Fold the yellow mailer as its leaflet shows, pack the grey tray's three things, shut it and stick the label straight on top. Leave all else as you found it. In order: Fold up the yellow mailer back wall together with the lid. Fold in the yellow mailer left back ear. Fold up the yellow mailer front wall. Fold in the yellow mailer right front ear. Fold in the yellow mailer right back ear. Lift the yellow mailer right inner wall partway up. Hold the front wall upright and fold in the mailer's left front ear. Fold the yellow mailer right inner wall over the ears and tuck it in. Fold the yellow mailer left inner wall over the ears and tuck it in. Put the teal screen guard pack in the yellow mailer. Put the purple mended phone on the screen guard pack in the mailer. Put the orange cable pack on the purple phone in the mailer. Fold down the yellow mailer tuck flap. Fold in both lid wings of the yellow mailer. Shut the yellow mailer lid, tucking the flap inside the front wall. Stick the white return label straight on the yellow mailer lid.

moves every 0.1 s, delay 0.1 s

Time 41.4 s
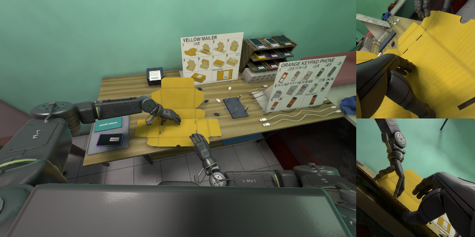C557 R516641306466559573475419553039t515515605i517566605m503566605r490566602l477568591e604600258 L487647335503600501400503491081t513511603i518411604m504411606r490410602l477413586e407576296 E501557

R469483509498501499500 Lt501495501
R471481515497503498500t504510498e481511515 Lt501496500
R475480521495505498500e481509518
R483481528493508498500e482506519
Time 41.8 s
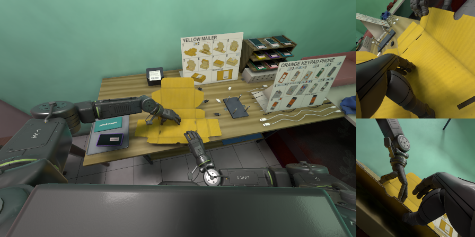C557 R508636308468561573475421555041t513512605i517566605m503566605r490566602l477568591e600603261 L486647336502600501400503492081t512511603i518411604m503410605r490410602l477413586e407576296 E501557

R488485533491509498500e482508514 Lt502495502
R493491537491510497500e482509509
R496498537491510498500t505513498 Lt502495502
R498505534492508498500t504513498 Lt502495501
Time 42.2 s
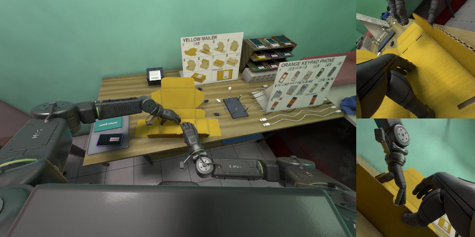C557 R504631318476568569478427564041t513512604i517566605m503566605r490566602l477568591e594606266 L487648335503600501400503492081t512511603i518411604m503410605r490410602l477413586e407576296 E501557

R500509529493507498500 Lt502496501
R500508520t500507499
R501504509t498504500 Lm500499501
R501498495498497499500t497501501
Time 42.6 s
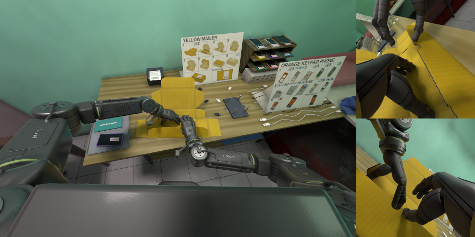C557 R504634327484574565482433572032t517521603i517566605m503566605r490566602l477568591e589608269 L487648335503600501400503492081t513510603i518411604m503410605r490410602l477413586e407576296 E501557

R502493482497493499500t496499501 L501508498499500501500
R504493473496490499500t496497501
R508497470496489499500t496494501e524487492
R514501470496489499500t497493501
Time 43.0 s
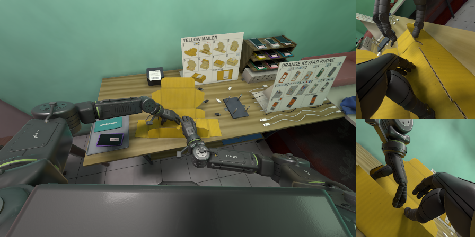C557 R504632323481576562477435573032t515521604i517566605m503566605r490566602l477568591e593606267 L487648335503600501400503492081t513510603i518411604m503410605r490410602l477413586e407576296 E501557

R523504471497488499500t497494500
R535504476498488500500t498495500
R547504481499489500500t498496500 Lt502496500m499499501
R554504485499490500500t500498500
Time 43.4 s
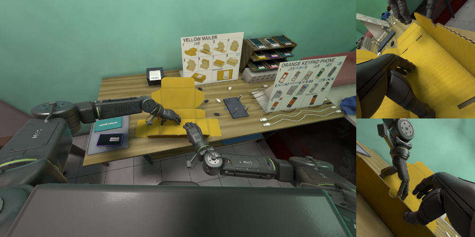C557 R510632314474578557467438571039t512514605i517566605m503566605r490566602l477568591e604599263 L487648335503600501400503492081t513510603i518411604m504410605r490410602l477413586e407576296 E501557

R554504487500490500500t501500500e542450474
R539503491e528463482 Lt503495501
R521502495499496500500
Lm500500502
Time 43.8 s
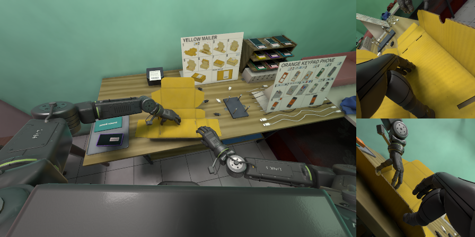C557 R527634309468579553459438567040t512513605i517566605m503566605r490566602l477568591e618584255 L487648335503600501400503492081t512511602i518411604m503410605r490410602l477413586e407576296 E501557

hold
R501500500500500500500
hold
Lm499500501
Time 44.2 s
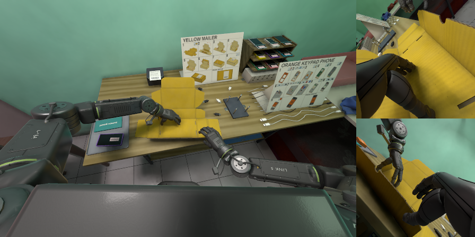C557 R529634309468579552459439567040t512513605i517566605m503566605r490566602l477568591e619582254 L487648335504600501400504492081t513511602i518411604m504410606r490410602l477413586e407576296 E501557

hold
hold
Lm499500500
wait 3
L500508498
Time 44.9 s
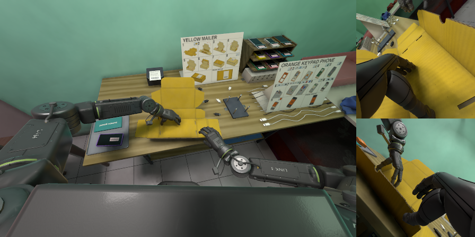C557 R529634309468579552459439567040t512513605i517566605m503566605r490566602l477568591e619582254 L487648335503600501400503492081t513511602i518411604m503410605r490410602l477413586e407576296 E501557

hold
Lm500501501
hold
hold
Lm500501502
hold
hold
Lt502495501
Lm499502502
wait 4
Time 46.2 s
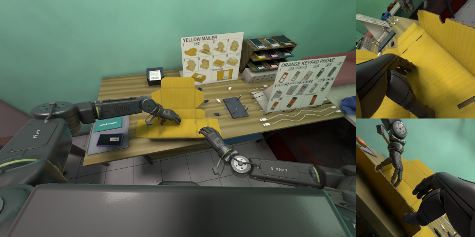C557 R529634309468579552459439567040t512513605i517566605m503566605r490566602l477568591e619582254 L487648335503600501400503492081t513511602i518411604m503410605r490410602l477413586e407576296 E501557

hold
Lm499502501
hold
hold
Lm500503501
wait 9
Lm499504502
hold
hold
hold
hold
hold
hold
Lm500504502
hold
hold
R515503487499504500500t500496500i500504501m500504500r500504500l500504500
R528505473498508499500t500492500i500507501m500508500r500507500l500507500 Lm500505502
R537510464494511497500t500493500m500507500
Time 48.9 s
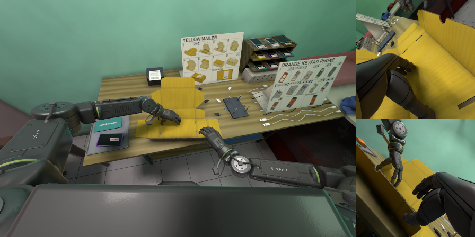C557 R531634307469579552460439568043t512512605i517568605m503567605r490568602l477570592e621580251 L487648335503600501400503492081t513511602i518411604m504410605r490410602l477413586e407576296 E501557

R534514467490511494500 Lm499505502
R521520483483508491500
R508522501478505490500
R499513519480501492500
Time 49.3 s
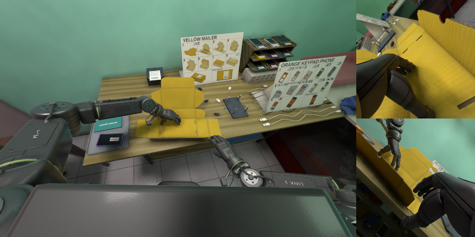C557 R541639298479585547465448578054t512506605i517573606m503573605r490573602l477575591e623576247 L487648335503600501400503492081t512511602i518411604m503410605r490410602l477413586e407576296 E501557

R496501531485500494500 Lm500505502
R491492537489500496500
R485489538490500496500e489505535
R475491533490500496500e483511540
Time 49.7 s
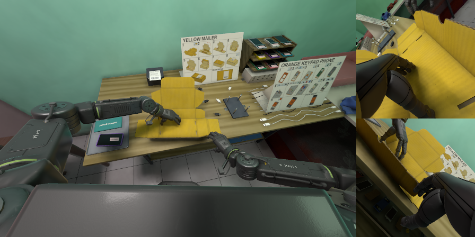C557 R540641306487594530462467587054t512506605i517573606m503572605r490573602l477575591e621577253 L487648335503600501400503492081t513511602i518411604m503410605r490410602l477413586e407576296 E501557

R468493526491499496500e478515542
R462498515493499497500i501501499e474520538
R460502505495500498500i501502499
R464506494496500499500
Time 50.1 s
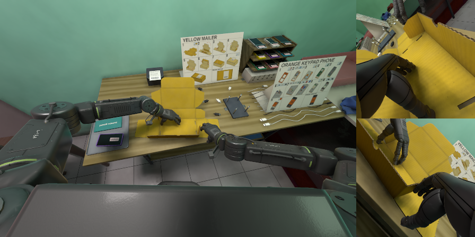C557 R529639315491598520461479589054t512506605i517571605m503573605r490573602l477575591e612584268 L487648335503600501400503492081t513511602i518411604m503410605r490410602l477413586e407576296 E501557

R470508485497500499500i501503500
R477510480498500499500
R482510478
R488507484
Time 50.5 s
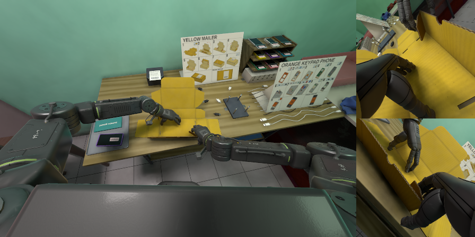C557 R520642310493598517461482590055t512506605i518574605m503573605r490573602l477575591e606591271 L487648335503600501400503492081t513511602i518411604m503410605r490410602l477413586e407576295 E501557

R494502491i501500500
R503489500502500501500
R510475504504499502500
R513458506506495508500i500499500
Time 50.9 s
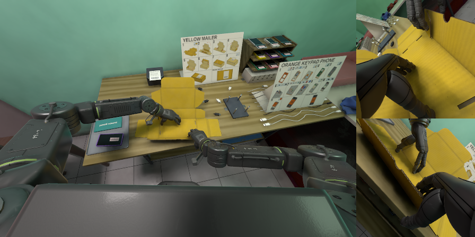C557 R518642307493598517461482590056t512506605i518575605m503573605r490573602l477575591e605592270 L487648335503600501400503492081t513511602i518411604m503410605r490410602l477413586e407576296 E501557

R514449508505492512500i500498500e532459489
R524456521496495508500
R537470537485501501500i499499500 Lm500506502
R550487552474502497500 Lt502495501
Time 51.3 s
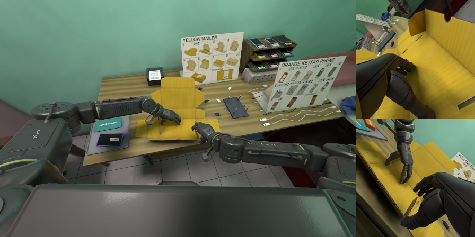C557 R522628310483596520457474587055t512506605i518573605m503573605r490573602l477575591e614581268 L487648335503600501400503492081t513511602i518411604m503410605r490410602l477413586e407576296 E501557

R556495560467501499500
R559498564464498503500
R557499565464498505500
R545508562470497506500
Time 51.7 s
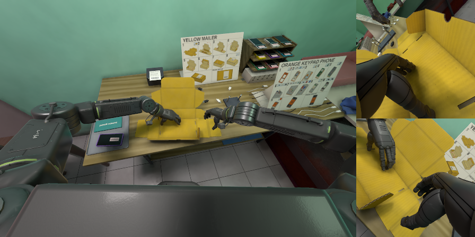C557 R540626328486598487458506590055t512506605i517573605m503573605r490573602l477575591e618566272 L487648335503600501400503492081t513511602i518411604m504410605r490410602l477413586e407576296 E501557

R530521558477498505500
R512535550487498503500
R498544541
R481540523
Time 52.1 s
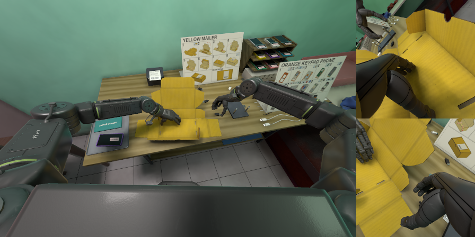C557 R552631347482589459455530584055t512506605i517573605m503573605r490573602l477575591e609567285 L487648335503600501400503492081t513511602i518411604m504410605r490410602l477413586e407576295 E501557

R469530505e477514517 Lt501495501
R467513489
R472499479
R480486473
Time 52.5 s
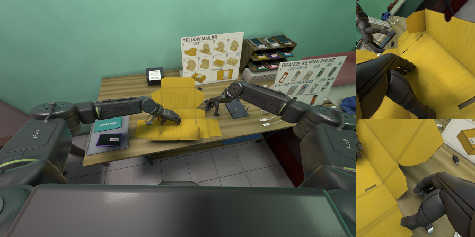C557 R543641351483589457454531583055t512506605i517573605m503573605r490573602l477575591e601572291 L487648335503600501400503492081t513511602i518411604m504410605r490410602l477413586e407576295 E501557

R483478469
R477477471502501499500
R469480475505502497500i501500500
R460489484513503493500 Lm499506502
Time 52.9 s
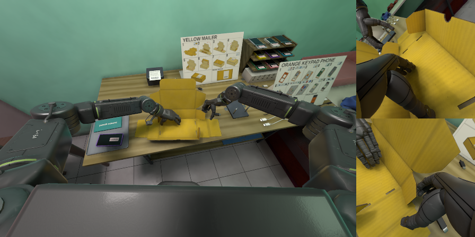C557 R537635343483589458455531584055t512506605i517573605m503573605r490573602l477575591e604569288 L487648335503600501400503492081t513511602i518411604m503410605r490410602l477413586e407576295 E501557

R457498492520504490500
R460509500523503489500
R466517505523502490500i501501500
R472523508521502491500
